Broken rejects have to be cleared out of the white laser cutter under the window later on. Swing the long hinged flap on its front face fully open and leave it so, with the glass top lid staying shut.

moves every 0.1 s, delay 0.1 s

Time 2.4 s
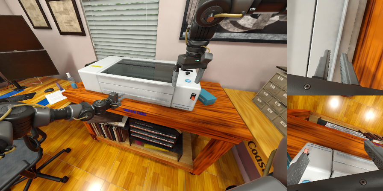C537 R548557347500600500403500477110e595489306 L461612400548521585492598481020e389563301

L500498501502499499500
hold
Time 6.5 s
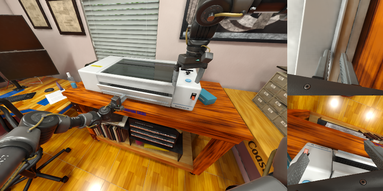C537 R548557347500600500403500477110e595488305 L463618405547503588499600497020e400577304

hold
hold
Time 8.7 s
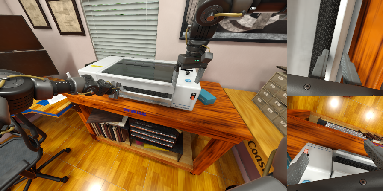C537 R548556347500600500403500477110e594488306 L461606401541560569481579442026e402538306

L493523481511500496500e476521493
L494524484511500496500
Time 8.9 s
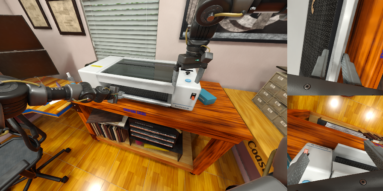C537 R548556347500600500403500477110e595488306 L460611397542554573483584448026e397541304

L496523488510500497500
L498521491509500497500
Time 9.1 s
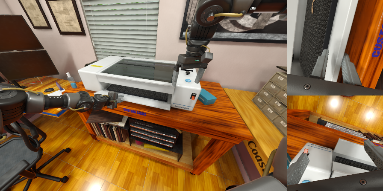C537 R548556347500600500403500477110e595488305 L459616394544547577485588455026e392547303

L499518494508500497500
L499514497506500498500
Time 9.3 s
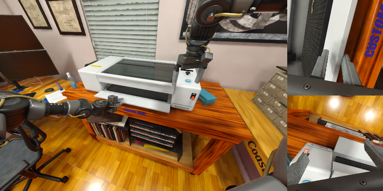C537 R548556347500600500403500477110e595488306 L458621392544541580487591460026e390553302

L499507499
hold
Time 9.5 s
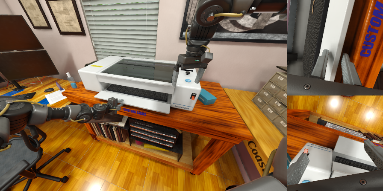C537 R548556347500600500403500477110e595488305 L458623392545538581488592464026e389558302

hold
hold
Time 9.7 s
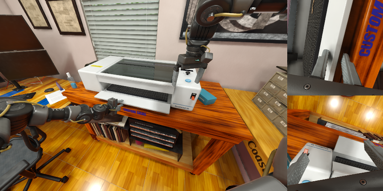C537 R548556347500600500403500477110e595488306 L458623392545537581488592464026e389559301

hold
L502500501
hold
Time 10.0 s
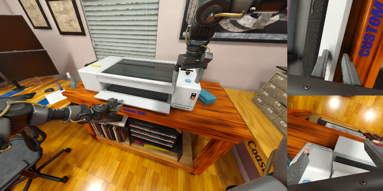C537 R548556347500600500403500477110e595488306 L458623392545538581488592464026e389559302

hold
hold
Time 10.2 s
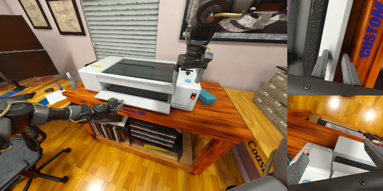C537 R548556347500600500403500477110e595488306 L458623392545538581488592464026e389559302

L497496490
L493491480501500500524
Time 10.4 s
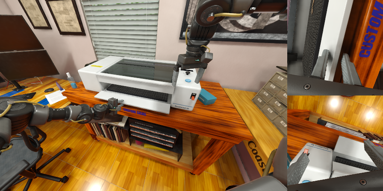C537 R548556347500600500403500477110e595488306 L458623392545538581488592464026e389559302

L489482475
L488474475500500500540
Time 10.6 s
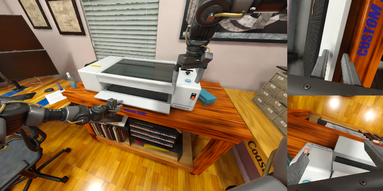C537 R548557347500600500403500477110e595488305 L457622388545537581488593464030e386557300

L489465479500500500540
L492464483500500500540
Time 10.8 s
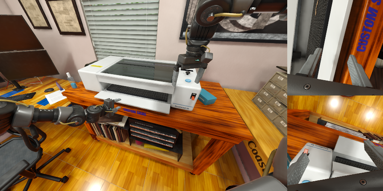C537 R548556347500600500403500477110e595488306 L454616383545537581488593464059e381552297

L495470488500500500536
L496479492e495481493
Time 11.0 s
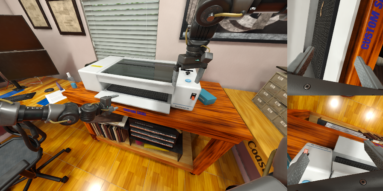C537 R548556347500600500403500477110e595488306 L452609379545537582488593465088e377546294

L497490497e497490496
Le498497498
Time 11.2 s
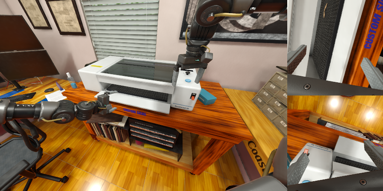C537 R548557347500600500403500477110e595489306 L451604377544537582488593465110e375542292

hold
hold
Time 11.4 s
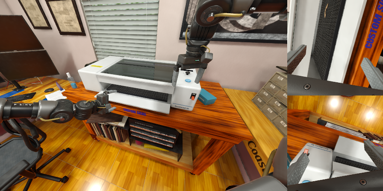C537 R548556347500600500403500477110e595489306 L451603377545537582488593464110e375541291

hold
hold
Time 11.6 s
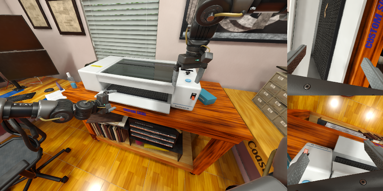C537 R548556347500600500403500477110e595488305 L451603377545537582488593464110e375541291

hold
hold
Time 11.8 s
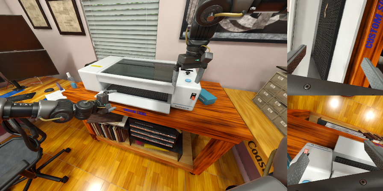C537 R548556347500600500403500477110e595488306 L451603377545537582488593465110e375541291

hold
hold
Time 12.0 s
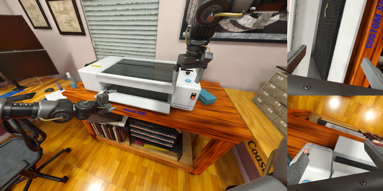C537 R548556347500600500403500477110e595488306 L451603377545537582488593465110e375541291

hold
hold
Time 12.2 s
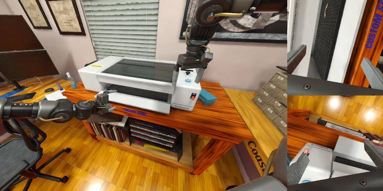C537 R548556347500600500403500477110e595488306 L451603377545537582488593465110e375541291

done
